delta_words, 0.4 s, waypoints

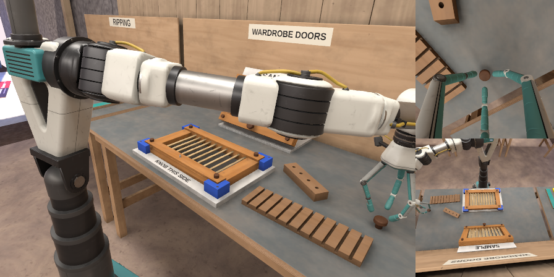R 478 491 597, 0 100 0, 95 0 -33, 43, tips 0 -28 199, 24 14 200, -24 14 199. Base. Camera 549, 0 42 91, 100 0 0

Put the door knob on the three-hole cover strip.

R down 28 tipaway 0t500500500i500500500m500500500 B500500500
